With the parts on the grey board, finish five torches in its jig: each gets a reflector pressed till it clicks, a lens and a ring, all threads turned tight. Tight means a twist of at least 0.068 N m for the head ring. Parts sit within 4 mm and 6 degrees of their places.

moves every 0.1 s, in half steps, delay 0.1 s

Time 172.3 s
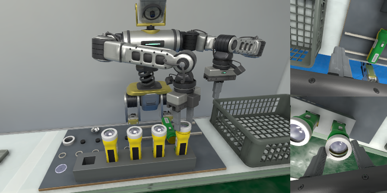C526 R530584365504600495578500562051e462524400 L571577406500600500401500489000e626535451

R498506501507500506500
R498508501
R500510502
hold
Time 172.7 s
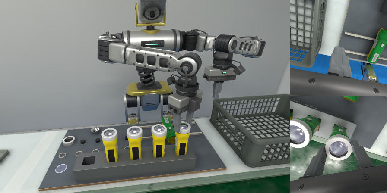C526 R529585365500600500578500562051e467525401 L571577406500600500401500489000e626535451

hold
R500506500500544500500
R500506500500588500500e498496501
R500506500500604500500
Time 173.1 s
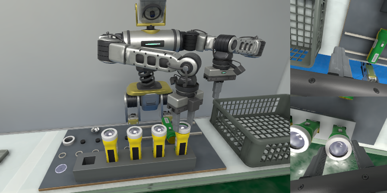C526 R529585366500600500590500544051e467526401 L571577406500600500401500489000e626535451

R500506500500606500500
R500506500500608500500e502494500
R500506500500608500500
R500506498500608500500
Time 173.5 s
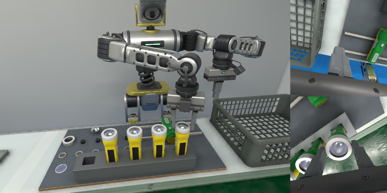C526 R529585366500600500594500467051e467524401 L571577406500600500401500489000e626535451

R500506498500606500500e500496502
R500506500500606500500
R500506500500608500500
R498506500500608500500e500496500
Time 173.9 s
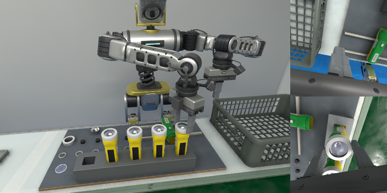C526 R529586366500600500542500409051e467523401 L571577406500600500401500489000e626535451

R498506500500606500500
R500506500500606500500
R500506500500608500500e502496500
R500506500500608500500
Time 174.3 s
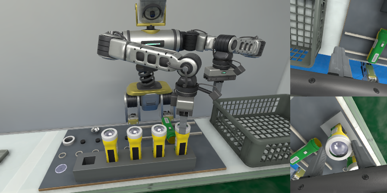C526 R529586366500600500465500406051e467522401 L571577406500600500401500489000e626535451

R500506500500606500500e500492502
R498506500500606500500
R500504500500608500500
R500504498500608500500e503490503
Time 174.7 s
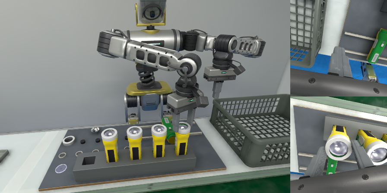C526 R529586366500600500408500460051e468521402 L571577406500600500401500489000e626535451

R500506500500606500500
R498504500500606500500
R498504500500606500500e500490502
R500504500500608500500
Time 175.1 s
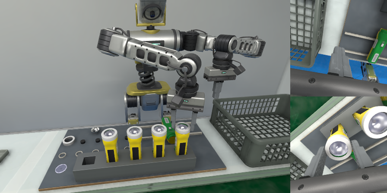C526 R529586366500600500407500537051e468519402 L571577406500600500401500489000e626535451

R500504500500608500500
R500504500500606500500e503492503
R500504500500606500500
R500504500500606500500
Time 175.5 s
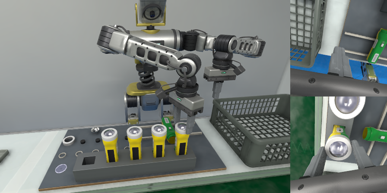C526 R529586366500600500462500592051e469517403 L571577406500600500401500489000e626535451

R500504500502592500508e507490504
R500504500500520500500
R500502498500442500500
R498500500500404500500
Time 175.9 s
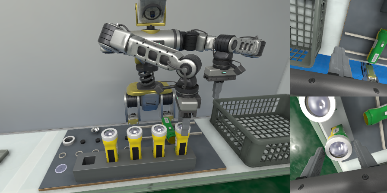C526 R529586366500600500496500600059e470515403 L571577406500600500401500489000e626535451

R498500500500398500500e497508497
R500500500500396500500
R502500500500396500500
R500500500500398500500e496506499
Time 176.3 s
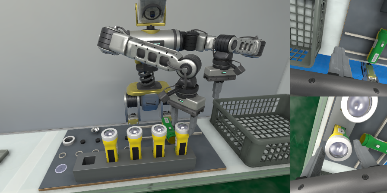C526 R529586366500600500427500569059e469518402 L571577406500600500401500489000e626535451

R500500500500398500500
R500500500500396500500
R500502500500396500500e498504500
R500500500500396500500
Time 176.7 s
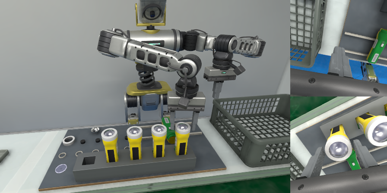C526 R529587366500600500400500498059e468520402 L571577406500600500401500489000e626535451

R500498500500398500500
R500500500500398500500
R500502500500410500490e498504500
R500502500500482500500
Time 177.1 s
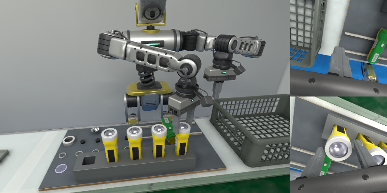C526 R529586366500600500429500429059e468522402 L571577406500600500401500489000e626535451

R500500500500558500500
R500500500500594500500
R500500500500600500500e506490501
R500500500500600500500
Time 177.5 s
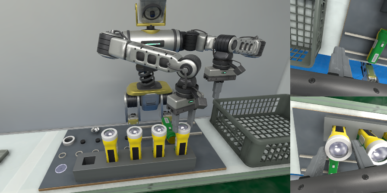C526 R529587366500600500407500463051e468521402 L571577406500600500401500489000e626535451

R500500500500600500500
R498500500500600500500e501488502
R500500500500600500500
R500500500500600500500
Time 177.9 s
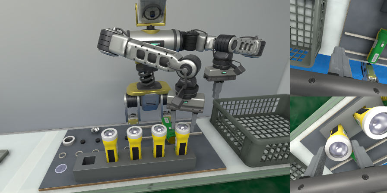C526 R529587366500600500407500537051e468519402 L571577406500600500401500489000e626535451

R500500500500600500500
R498500500500600500500e503488503
R498500500500602500500
R500500500500604500500
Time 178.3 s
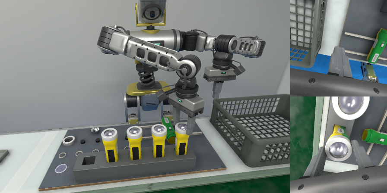C526 R529587366500600500456500590052e469517403 L571578406500600500401500489000e626535451

R500500500502598500500
R498502500500564500500e506492501
R498502500
hold
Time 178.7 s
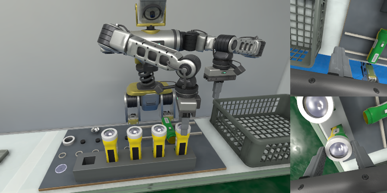C526 R529587366500600500508500600052e469516403 L571577406500600500401500489000e626535451

hold
R500502498502506500508
hold
hold
hold
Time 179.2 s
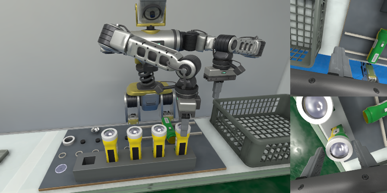C526 R529587365500600500510500600059e470516403 L571577406500600500401500489000e626535451

hold
hold
R500474502500498500500 L530500503
R500444510502490500500 L560500508
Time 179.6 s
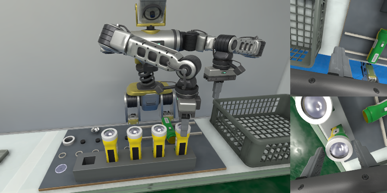C526 R529587365500600501511499599059e470516403 L572577406500600500401500489000e626535451

R498422534508462500500 L570500510
R493422558519434498490 L562500508
R490458570524420495500e480482499 L536500504
R491506574525416491500 L512500501
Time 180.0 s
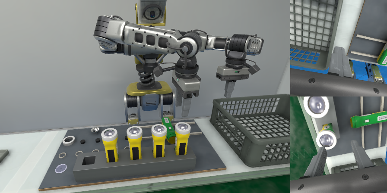C526 R528571374500600510476491597049e466510404 L586577407500600500401500489000e631534461

R491554574526416487500
R491588572526416486500
R491602574527416482500
R493602574528418478500e494578490
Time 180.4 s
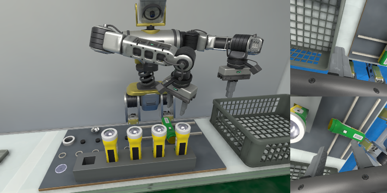C526 R526584390497596527422481560049e462517401 L586577407500600500401500489000e631534462

R493600574527420471500e495576495 L500500500e500500500
R492594570528424469500e496576499 Le500498502
R493576556522440474500
R495554540515458481500
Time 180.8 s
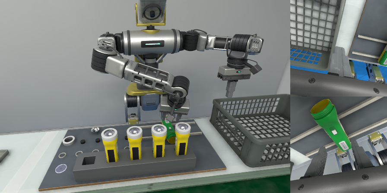C526 R525605406495589545400493504049e461534400 L586577407500600500401500489000e631534462

R497528520507478489500
R499508506
R500500500
R500500500500500500500
hold
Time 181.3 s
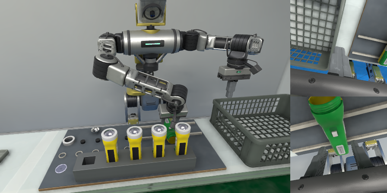C526 R524611410495588548401500489049e461541401 L586578407500600500401500489000e631534462

R500504500
R500524498
R500546498
R500556500500498500500
R500552500
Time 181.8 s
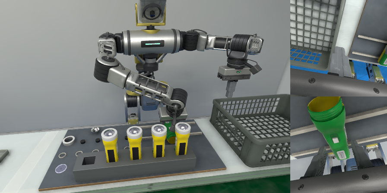C526 R524616410495587548401500489049e462544401 L586577407500600500401500489000e631534462

R500532500500500500500
hold
hold
R500500500500500500484
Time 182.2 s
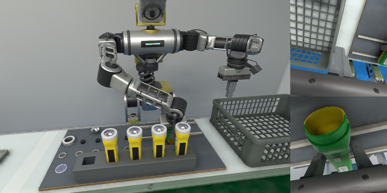C526 R524623410494587548401500489049e463548403 L586577407500600500401500489000e631534462

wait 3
R500500500500500500494
hold
hold
R500474500
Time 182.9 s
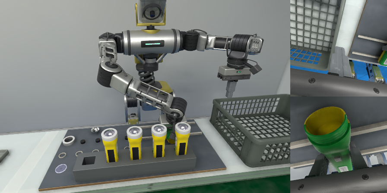C526 R524623410494587548401500489038e463548403 L586577407500600500401500489000e631534462

R491452494496500499500e482462488
R460450476478500497500
R430458459462500495500
R411462449454500495500
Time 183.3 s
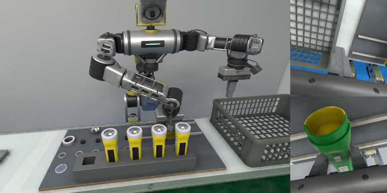C526 R519615406496592538401500489038e458541400 L586578407500600500401500489000e631534462

R406466445450500494500
R404468445450500494500e400432516
R404466445450500494500
R406464445450500494500
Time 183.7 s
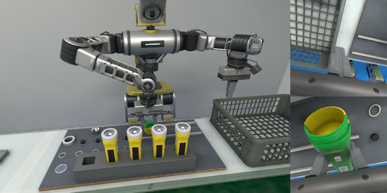C526 R498607394500600501401500489038e435526401 L586578407500600500401500489000e631534462

R406464445450500494500
R406464445448500494500
R404462445448500496500e403492562
R406460445448500494500e400516575
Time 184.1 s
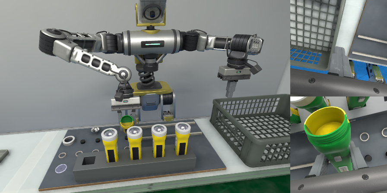C526 R477600382505593462401501489038e412519411 L586577407500600500401500489000e631534462

R406458443448500494500e397536589
R406460443448500494500e410542596
R411462440448500494500e426546596
R428478430453500497500
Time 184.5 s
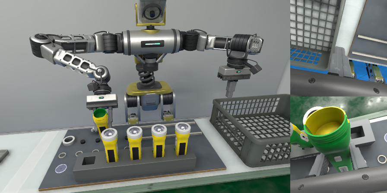C526 R457591370509571430401501489038e391525430 L586577407500600500401500489000e631534462

R447494420459500499500
R476508427472500498500
R494516445484500498500
R503510470492500498500
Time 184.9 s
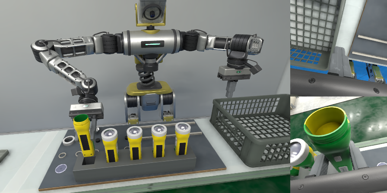C526 R447591355510551414401500488038e386532437 L586577407500600500401500489000e631534462

hold
hold
hold
R500506498
R500514498
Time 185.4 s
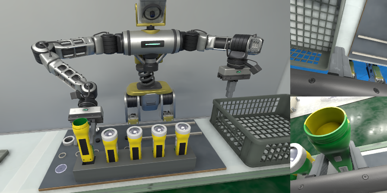C526 R447591353510549413401500488038e387533435 L586577407500600500401500489000e631534462

R500520500
R500518502
R500510500
R500502500
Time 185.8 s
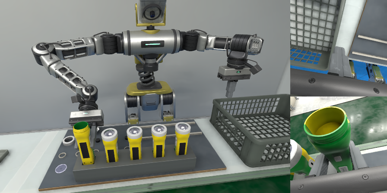C526 R447595352510549413401500488038e388534434 L586577407500600500401500489000e631534462

hold
hold
R500520500
R500538500e512510484
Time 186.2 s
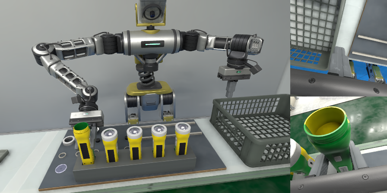C526 R447596352510549413401500488038e388534434 L586577407500600500401500489000e631534462

R500544500
R500540500
R501526502
R502508500498500500513
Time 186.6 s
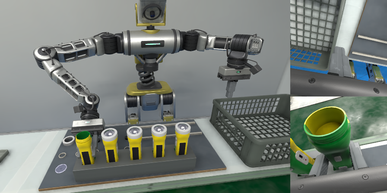C526 R447605352510549413401500488038e390538431 L586577407500600500401500489000e631534462

hold
hold
hold
hold
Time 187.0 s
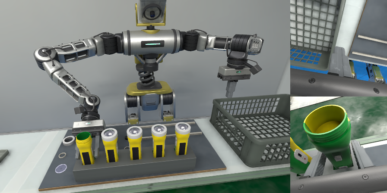C526 R448606352510548413401500489051e391538431 L586578407500600500401500489000e631534462

hold
R496490524
R493478548
R490470568502500500500
R490470578504500501500
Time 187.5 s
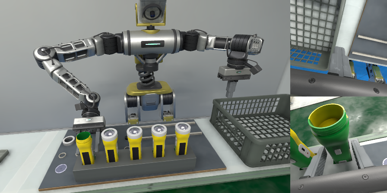C526 R447603358510548413401500489051e388538435 L586578407500600500401500489000e631534462

R487488581518502502500
R484508578536500504496
R483522574546500507500
R483532572550500506500
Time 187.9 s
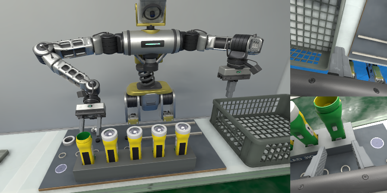C526 R444600375509560421401500489047e381535447 L586577407500600500401500489000e631534462

R483534572552500506500
R483532574552500506500
R483530574554500506500
R483530574554500506500
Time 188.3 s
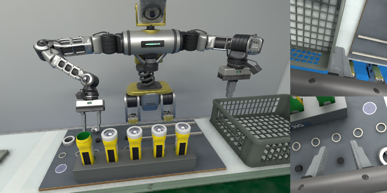C526 R440607391506586449401500489047e379533453 L586577407500600500401500489000e631534462

R483530574552500506500
R485526573550500506500
R488520561542500506500
R490514543532500503500
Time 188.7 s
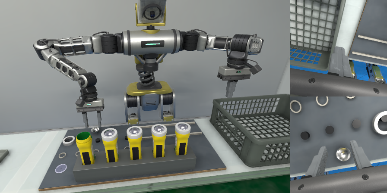C526 R437613407502599485401500489047e380532452 L586577407500600500401500489000e631534462

R495508523518500502500
hold
hold
hold
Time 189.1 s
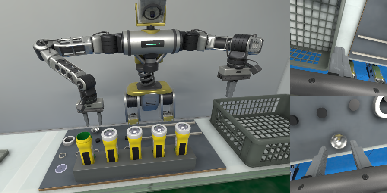C526 R435615413500600500401500488047e380532450 L586577407500600500401500489000e631534462

R498516500
R498530500
R500534500
R500530500
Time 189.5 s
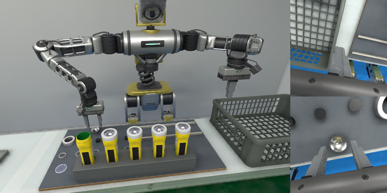C526 R435619413500600500401500489047e381533449 L586577407500600500401500489000e631534462

R500520500
hold
hold
R500498500500500500489
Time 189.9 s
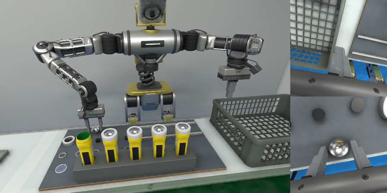C526 R435623413500600500401500489047e381534447 L586577407500600500401500489000e631534462

hold
hold
hold
R502476492
R502450482
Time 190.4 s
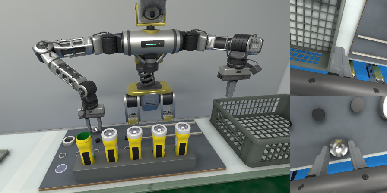C526 R435623413500600500401500489038e381534447 L586577407500600500401500489000e631534462

R509430455e503478486
R515418427e513474462
R520412414e521472454
R520410414e524470452
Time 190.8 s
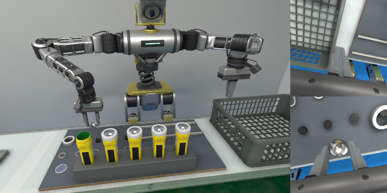C526 R437608403500600500401500489038e382530444 L586577407500600500401500489000e631534462

R518410414e528468451
R518412414e532466450
R519418412e541464446
R519426408
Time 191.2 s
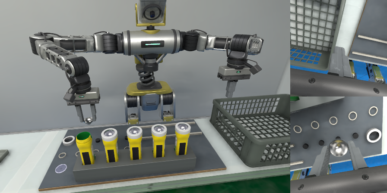C526 R441589385500600500401500489038e389523433 L586577407500600500401500489000e631534462

R520454404
R520482404
R517506420
R512516441
